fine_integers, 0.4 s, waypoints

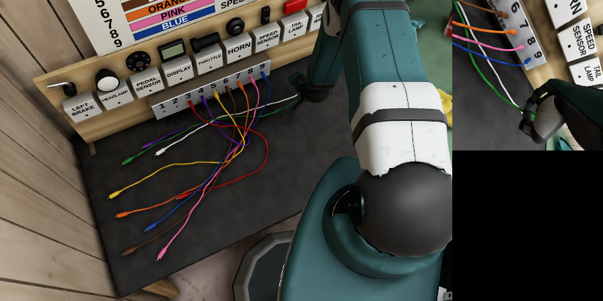R 247 -504 63, -25 -24 -94, 72 -70 -1, 0, tips 17 38 106, 20 53 109, 6 45 63. Base. Camera 188 181 990, 21 -39 -90, -92 -39 -4
24672,-50421,6343,27416,11598,-4925,0,1679,3845,10648,1986,5292,10867,643,4477,6310,0,0,0

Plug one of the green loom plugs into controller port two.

24259,-50709,528,27417,11501,-4911,19,2015,5716,9446,2280,3599,9570,641,4448,6308,50,-4,8
